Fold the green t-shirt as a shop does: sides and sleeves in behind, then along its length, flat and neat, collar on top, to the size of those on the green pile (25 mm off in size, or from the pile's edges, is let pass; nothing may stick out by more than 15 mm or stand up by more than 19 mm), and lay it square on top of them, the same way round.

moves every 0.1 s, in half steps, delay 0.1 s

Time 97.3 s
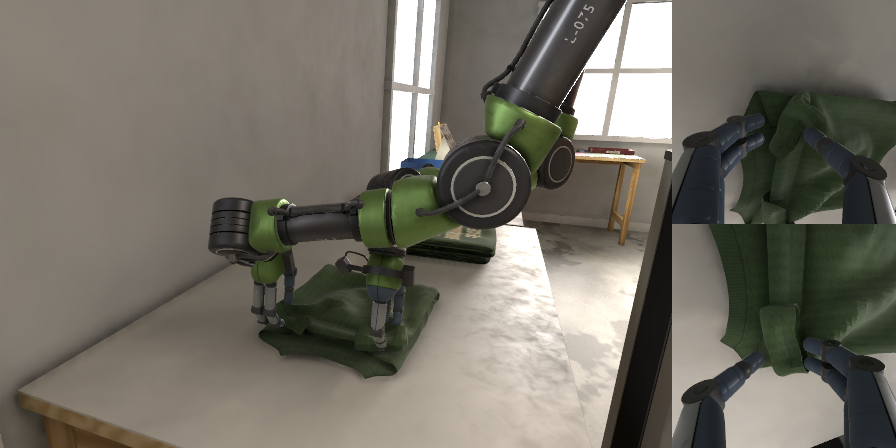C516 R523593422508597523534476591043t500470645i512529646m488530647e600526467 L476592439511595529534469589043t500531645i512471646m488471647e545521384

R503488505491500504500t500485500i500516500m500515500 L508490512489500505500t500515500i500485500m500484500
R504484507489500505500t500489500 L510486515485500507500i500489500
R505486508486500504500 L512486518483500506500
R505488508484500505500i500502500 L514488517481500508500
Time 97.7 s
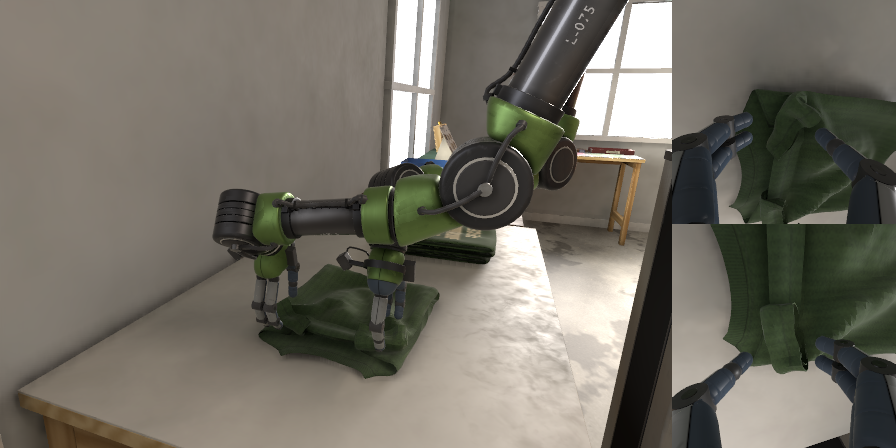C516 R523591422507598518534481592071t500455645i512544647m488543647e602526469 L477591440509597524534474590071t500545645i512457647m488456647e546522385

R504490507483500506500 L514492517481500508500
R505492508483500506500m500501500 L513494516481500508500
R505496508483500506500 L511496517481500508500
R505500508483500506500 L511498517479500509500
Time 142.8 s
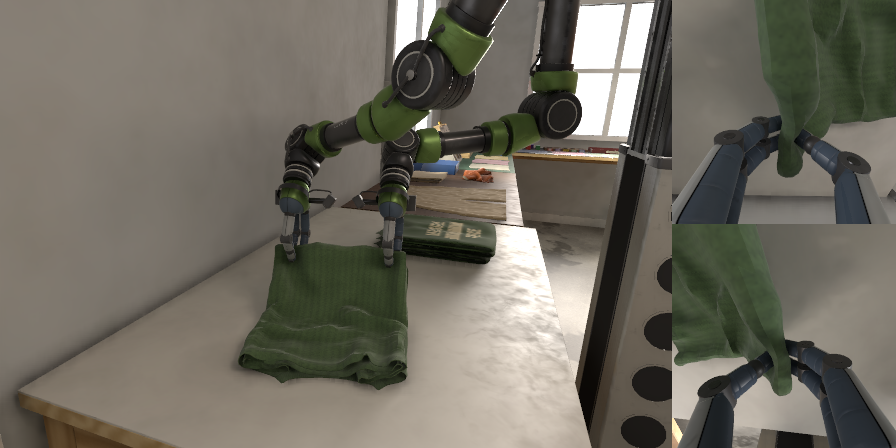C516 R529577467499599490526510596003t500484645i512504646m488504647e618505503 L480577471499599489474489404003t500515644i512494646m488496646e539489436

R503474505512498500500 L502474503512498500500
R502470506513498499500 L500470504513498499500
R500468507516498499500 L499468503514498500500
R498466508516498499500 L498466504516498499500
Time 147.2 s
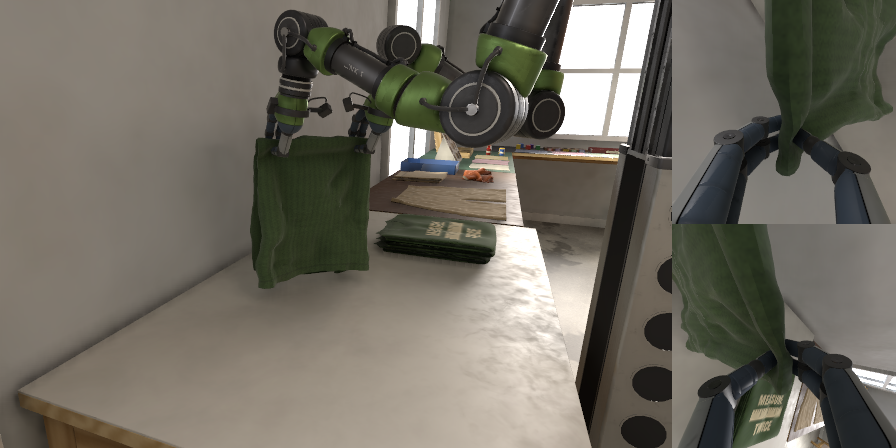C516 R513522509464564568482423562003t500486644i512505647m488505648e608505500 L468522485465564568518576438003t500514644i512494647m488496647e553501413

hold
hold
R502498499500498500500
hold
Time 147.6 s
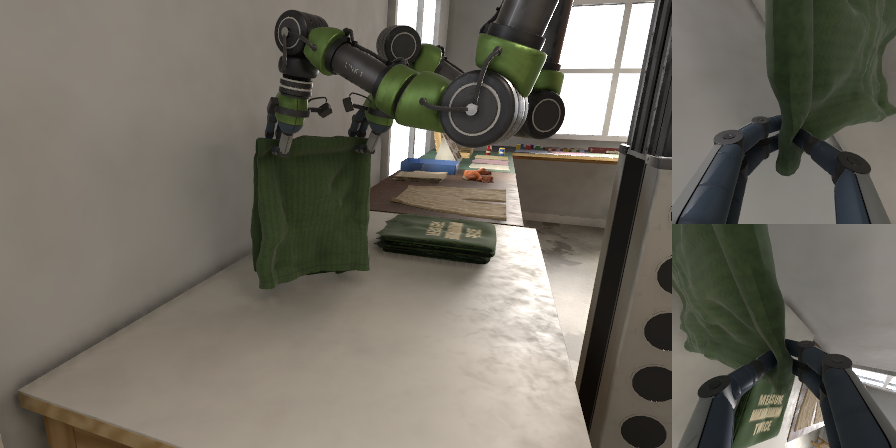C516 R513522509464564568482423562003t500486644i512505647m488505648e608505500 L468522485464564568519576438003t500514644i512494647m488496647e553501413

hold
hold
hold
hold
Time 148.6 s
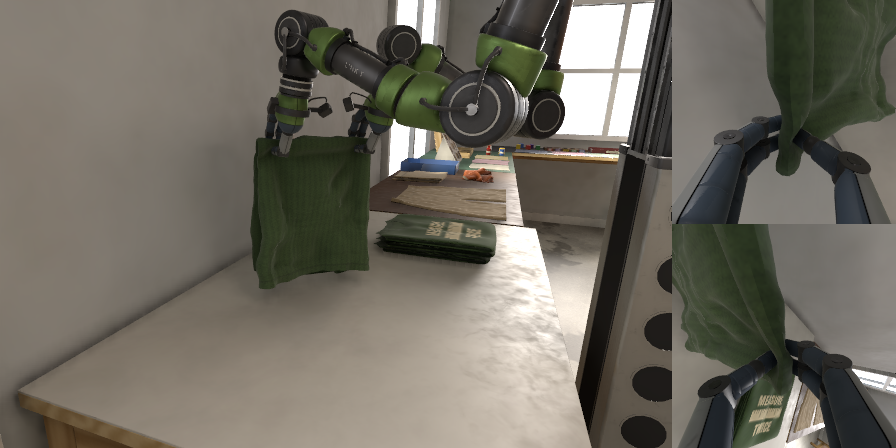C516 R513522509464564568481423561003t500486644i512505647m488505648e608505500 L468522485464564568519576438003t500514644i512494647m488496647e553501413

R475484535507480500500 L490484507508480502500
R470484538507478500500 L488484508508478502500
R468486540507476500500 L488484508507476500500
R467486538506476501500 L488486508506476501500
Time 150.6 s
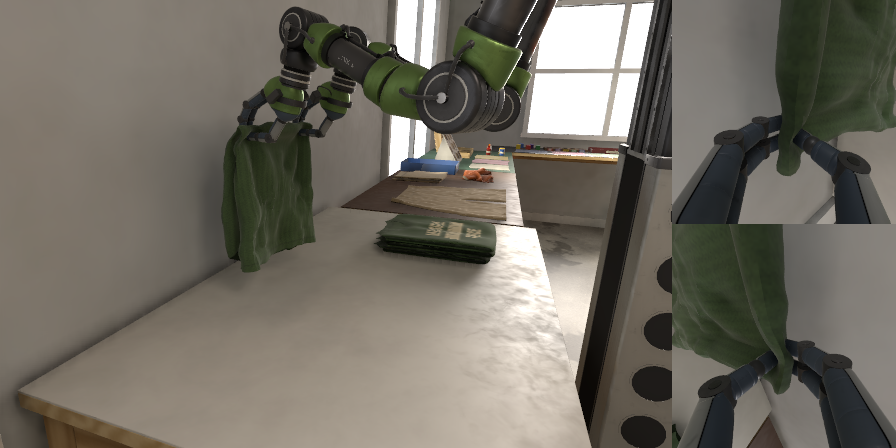C516 R477515537428558538450418529002t500486644i512505647m488504648e587501506 L453515492428558538550582470002t500514644i512494647m488496647e546497423

R466496517502486499500 L485496507502486499500
R468496516502488499500 L487498506502488499500
R471496514502488499500 L487498506502488499500
R473498510502490499500 L489496505502490499500
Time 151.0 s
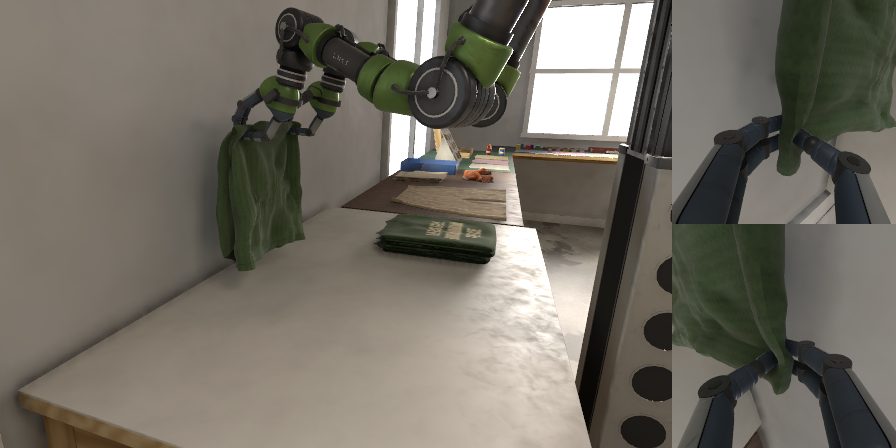C516 R470515540425558532447419524002t500486644i512505647m488504648e581499509 L450515494425558532553581476002t500514644i512494647m488496647e544496426

R478498510502492499500 L491498504501492497500
R481498508500492500500 L492496503501492497500
R486498504 L494498502
R488496503500496500500 L497498502500496500500
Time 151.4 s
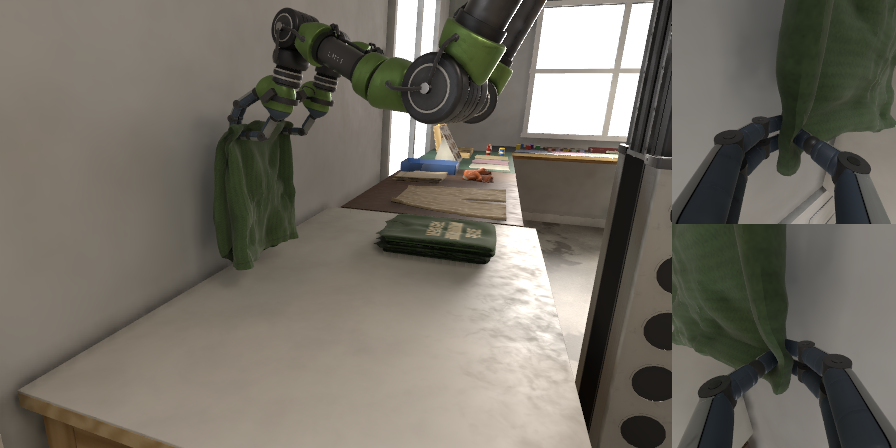C516 R465515542424558528445419520002t500486644i512505647m488504648e577497510 L447515495424559528555581479002t500514644i512494647m488496647e542494428

L498498501
R500498500502498499500 L500496500500498500500
hold
hold
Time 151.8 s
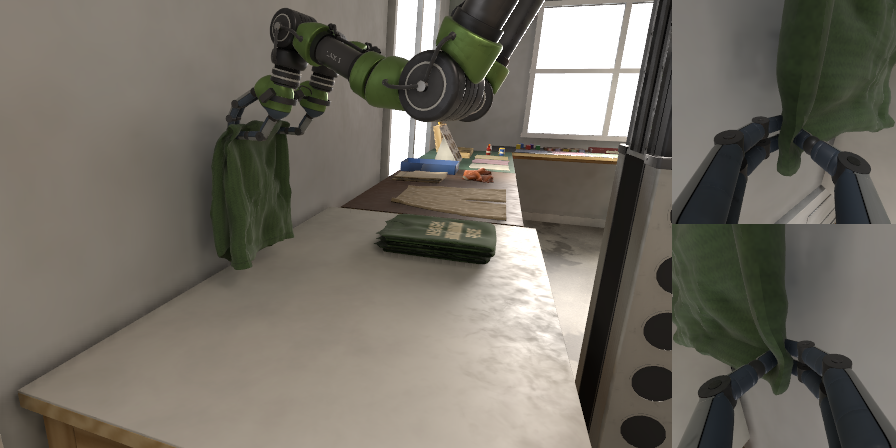C516 R463515543423559526445419519002t500486644i512505647m488504648e576496511 L447515495424559527556581480002t500514644i512494647m488496647e541494429

hold
hold
hold
hold
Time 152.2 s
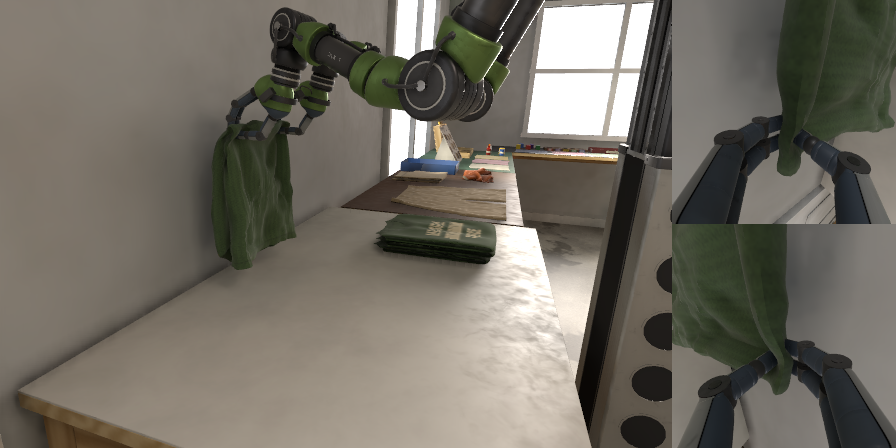C516 R463515543423559526445419519002t500486644i512505647m488504648e576496511 L447515495424559526556581480002t500514644i512494647m488496647e541493429

hold
hold
hold
hold
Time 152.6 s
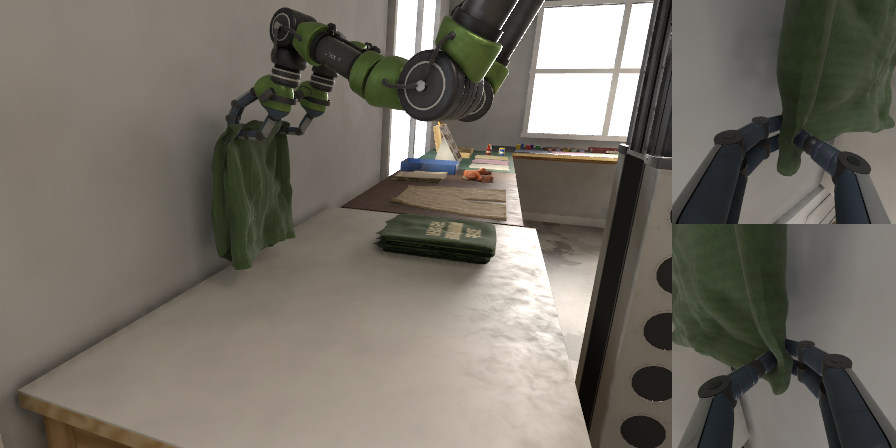C516 R463515543423559526445419519002t500486644i512505647m488504648e576496511 L447515495424559526556581480002t500514644i512494647m488496647e541493429

hold
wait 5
B500499500
B498494500
B494485500
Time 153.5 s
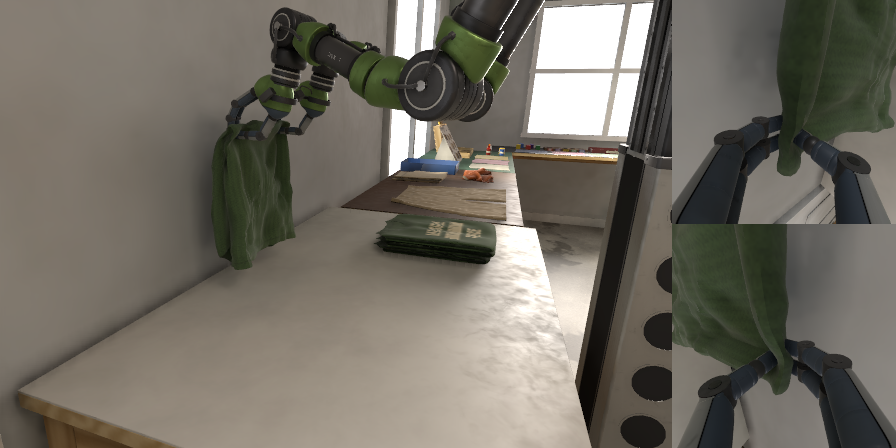C516 R463515543423559527445419519002t500486644i512505647m488504648e576496511 L447515495424559526556581480002t500514644i512494647m488496647e541493429

L506498501 B490476500
B487469500
B485462500
B482455500
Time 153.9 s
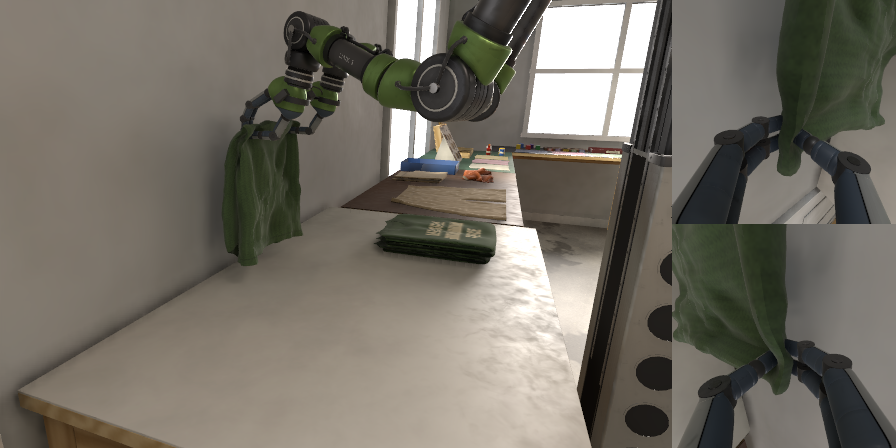C516 R471515551423559527445419519002t500486644i512505647m488504648e583497518 L455515504424559527556580480002t500514644i512494647m488496647e548494436

B480449500
B478444501
B476440501
B475438500
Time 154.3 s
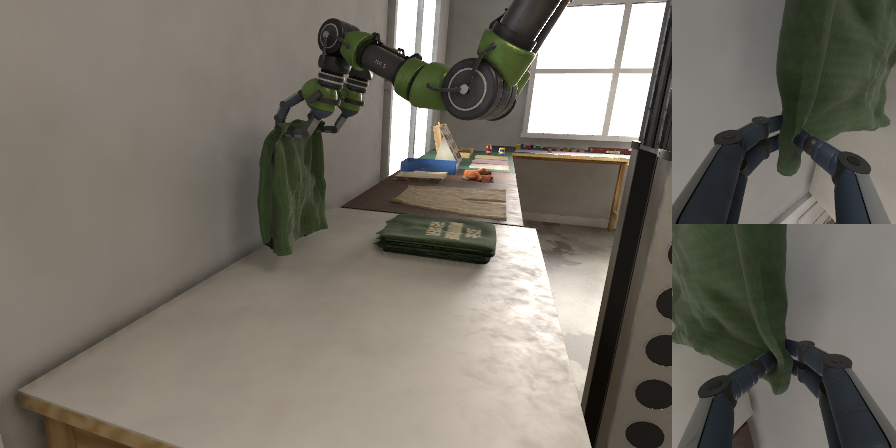C516 R488515569423559526444419519002t500486644i512505647m488504648e598497536 L471515522424559526556580480002t500514644i512494647m488496647e563494453

B475437500
B475437500
B475437500
B475439500
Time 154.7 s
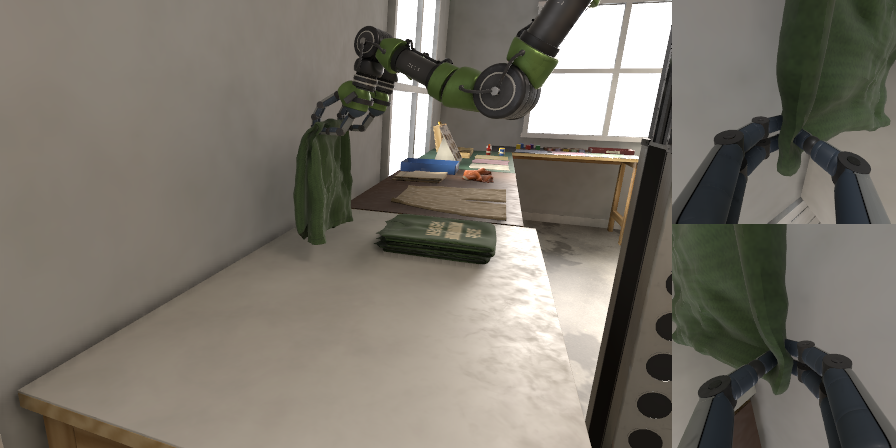C516 R508515592423559526445419519002t500486644i512505647m488504648e618497557 L492515544424559526556581480002t500514644i512494647m488496647e583494475

B477442500
B479446500
B481452500
B483458501
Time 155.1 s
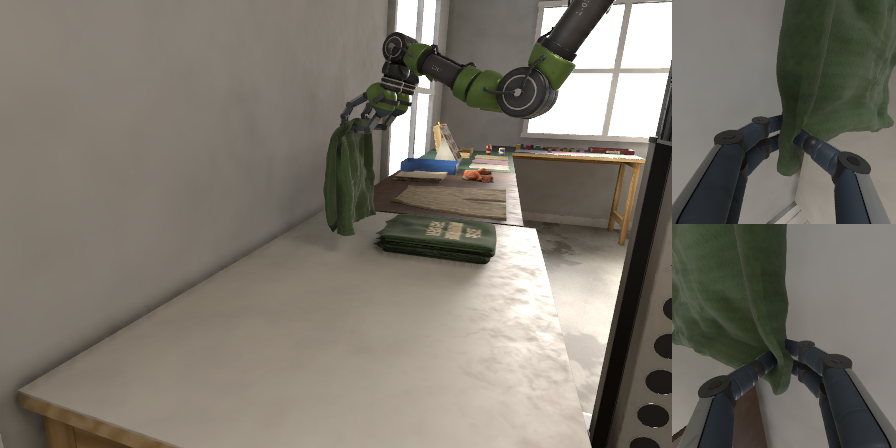C516 R526515612423559526445419519002t500486644i512505647m488504648e637496578 L510515564424559526556581480002t500514644i512494647m488496647e602493495

B486465500
B489472500
B492480500
B495489500
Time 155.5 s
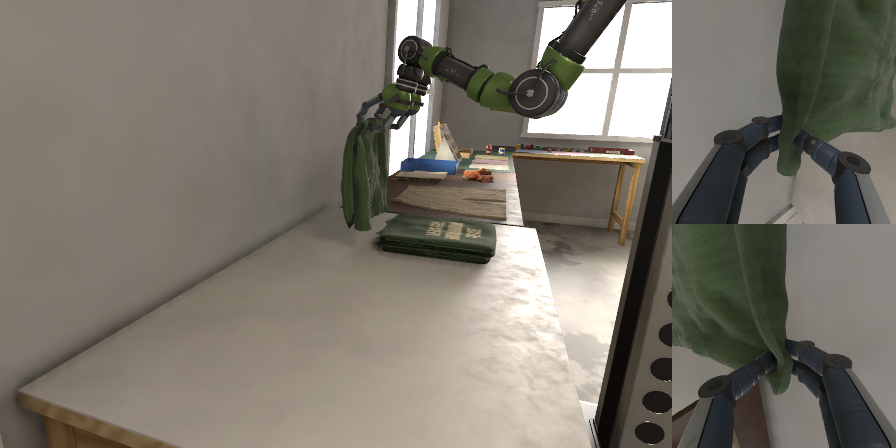C516 R537515623423559526445419519002t500486644i512505647m488504648e648496590 L520515576424559526556581480002t500514644i512494647m488496647e613493508

hold
hold
hold
hold
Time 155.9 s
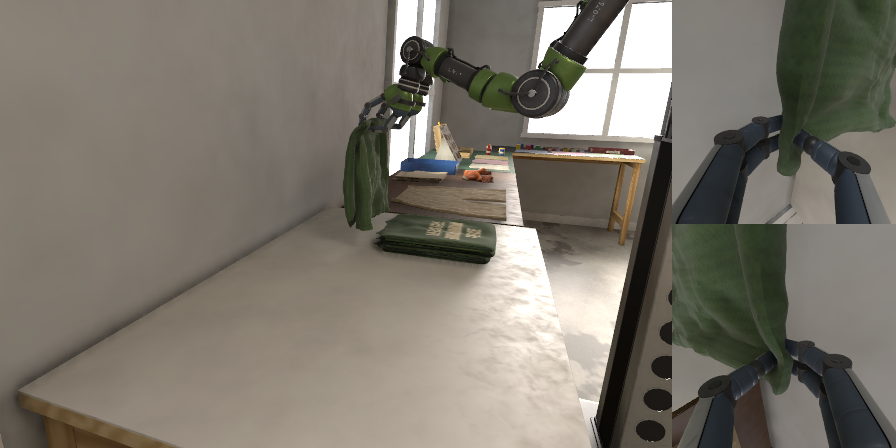C516 R537515624423559526445419519002t500486644i512505647m488504648e650496593 L521515576424559526556580480002t500514644i512494647m488496647e616493510

hold
hold
hold
hold
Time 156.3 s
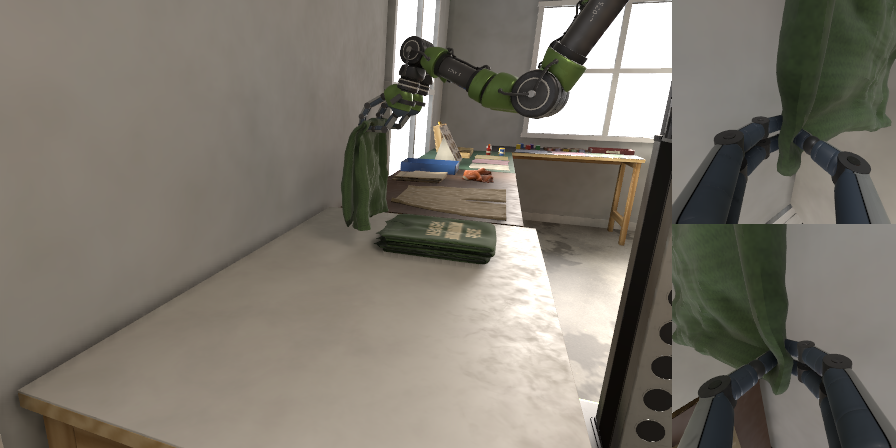C516 R538515624423559526445419519002t500486644i512505647m488504648e650497593 L521515577424559526556581480002t500514644i512494647m488496647e616493510

hold
hold
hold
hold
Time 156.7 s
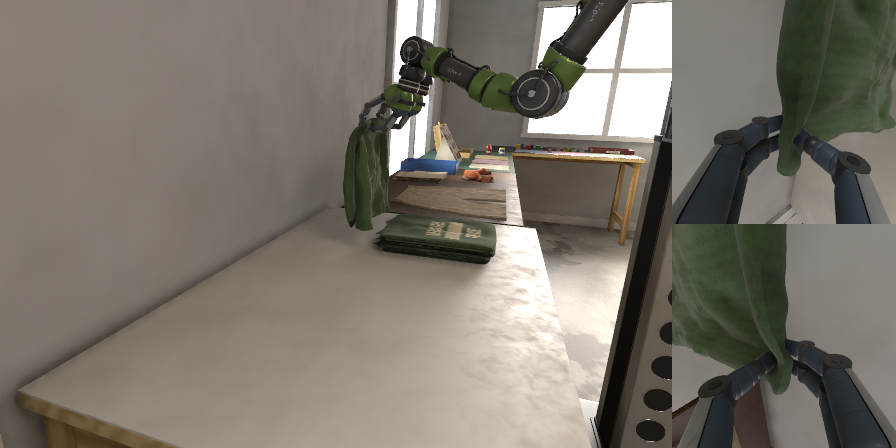C516 R538515624423559526445419519002t500486644i512505647m488504648e650496593 L521515576424559526556580480002t500514644i512494647m488496647e616493510

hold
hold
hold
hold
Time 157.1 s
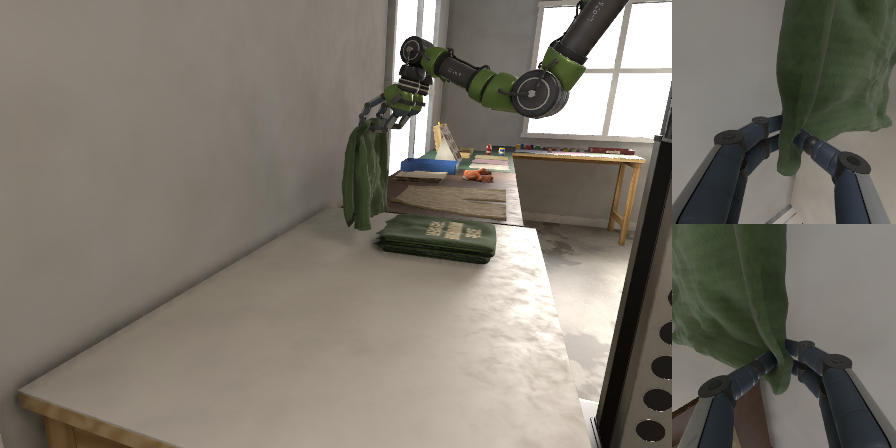C516 R538515624423559526445419519002t500486644i512505647m488504648e650496593 L521515577424559526556581480002t500514644i512494647m488496647e616493510

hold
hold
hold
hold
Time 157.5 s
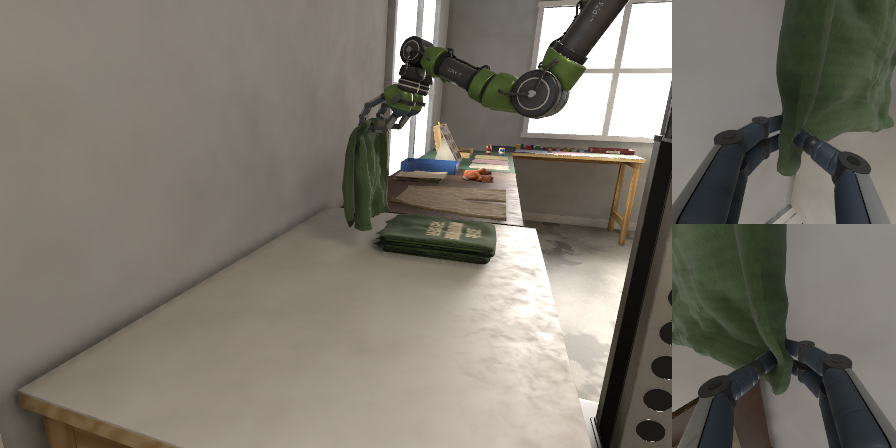C516 R538515624423559526445419519002t500486644i512505647m488504648e650496593 L521515576424559526556580480002t500514644i512494647m488496647e616493510

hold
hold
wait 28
R503502498 L505504497
R505508497 L507510496
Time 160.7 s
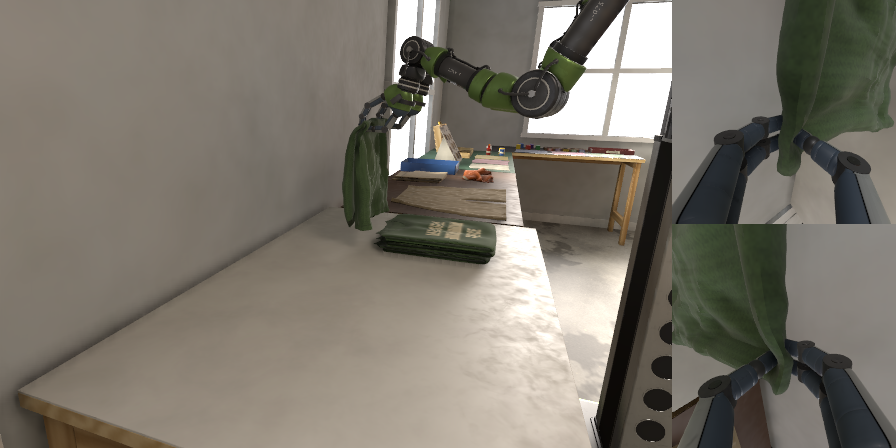C516 R538515624423559526445419519002t500486644i512505647m488504648e650496593 L521515576424559526556581480002t500514644i512494647m488496647e616493510

R508516495499500498500 L508516495
R511520491 L512520492502498499500
R513526491501500497500 L515526490
R517528489 L518530488
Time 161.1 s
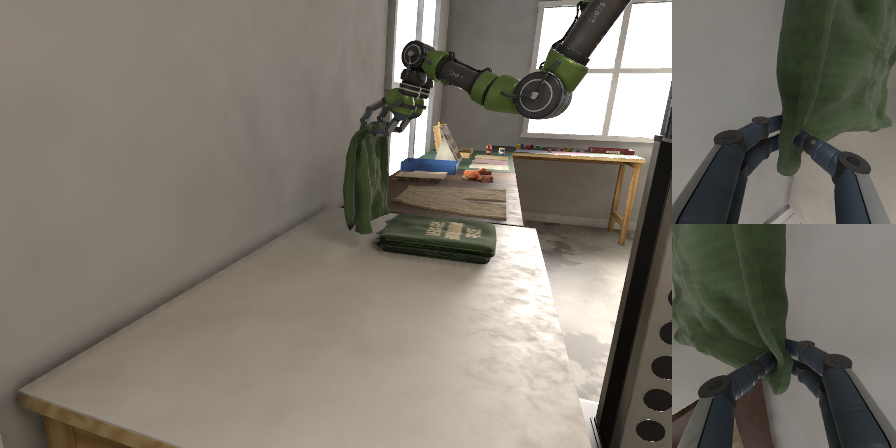C516 R539518623424559526444419519002t500486644i512505647m488504648e651497592 L523518576424559526556580481002t500514644i512494647m488496647e617494509

R523530488 L523530488499500498500
R529530486499498498500 L529530486
R538528485 L538528485
R545524485 L544526483
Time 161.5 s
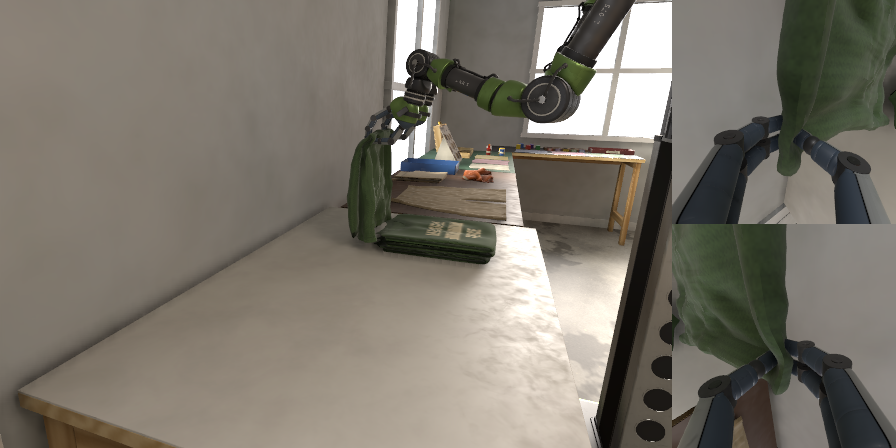C516 R543524621424560526443420519002t500486644i512505647m488504648e656499591 L527524574424560526557580480002t500514644i512494647m488496647e620496506

R553524482 L552524481
R556522480 L555522479
R556522480 L556520480
R555522481 L555522481
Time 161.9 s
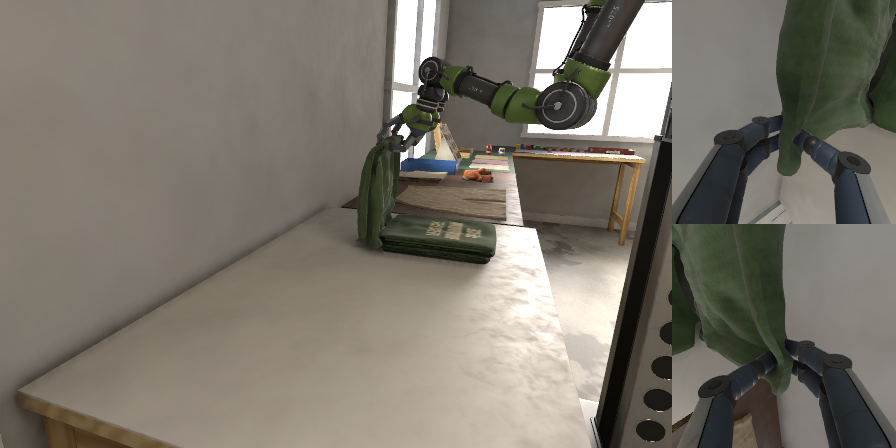C516 R551528618424560525443420519002t500486644i512505647m488504648e664502589 L535528571424560526557580480002t500514644i512494647m488496646e627500501

R552524481 L552524481
R550526482 L552528481
R550528482 L550528482
R550530482 L550530482
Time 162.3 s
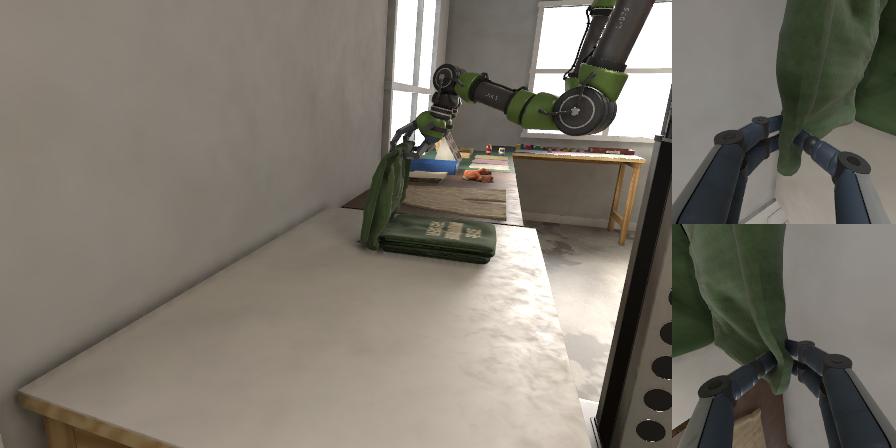C516 R561533615424560525443420519002t500486644i512505647m488504648e674504586 L544533568424560526557580480002t500514644i512494647m488496646e634502496

R550530482 L550530482
R550532482 L549532480
R548532483 L547532481
R548532483 L548532483
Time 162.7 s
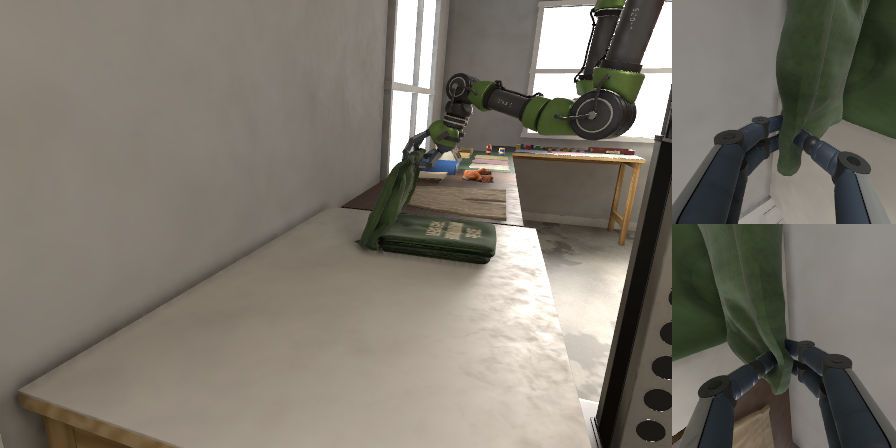C516 R569539612424560525443420519002t500486644i512505647m488504648e684505584 L553539565424560525557580480002t500515644i512494647m488496646e640504490

R547532484 L547534484
R547534484 L546536482
R546536482 L544534483
R546536482 L544534483
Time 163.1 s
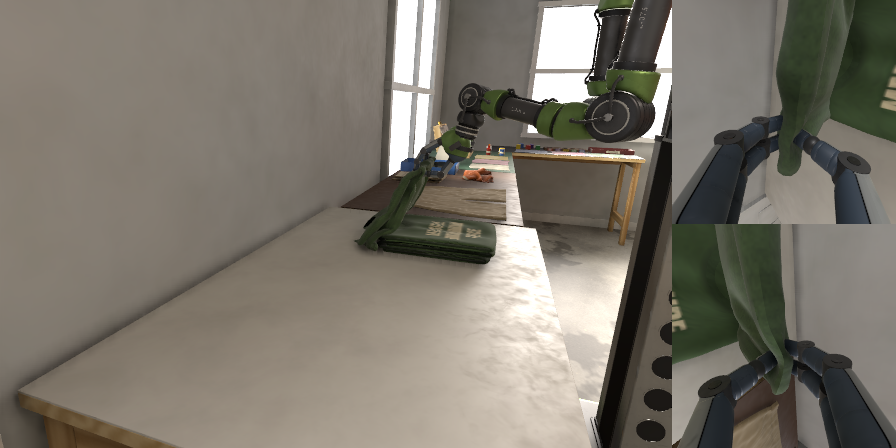C516 R577545609424560525443420519002t500486644i512505647m488504648e693505582 L561545562424560525557580480002t500515644i512494647m488496646e646505484

R544536483 L545536485
R545536485 L544536483
R545538485 L544538483
R542538484499500498500 L544538483501500497500
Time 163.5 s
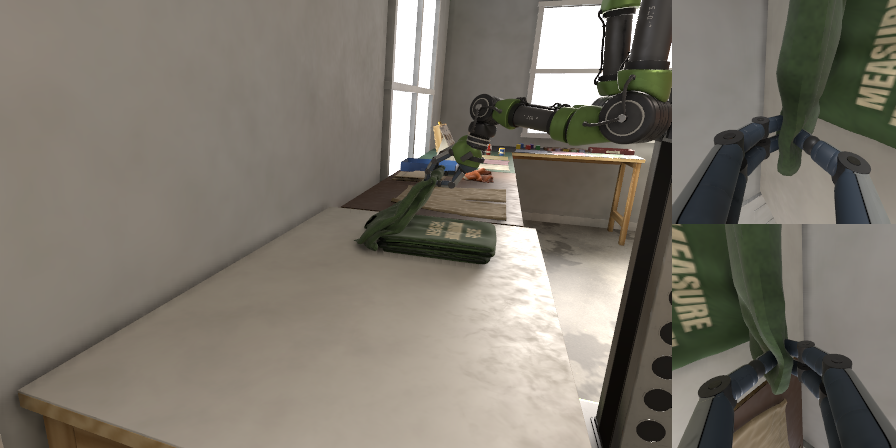C516 R585552607424560525443420519002t500486644i512505647m488504648e701504581 L569552559424560525557580480002t500515644i512494647m488496646e650505479

R542540484 L542540484
R542540484 L542540484
R541540486 L541540486
R541540486 L541540486
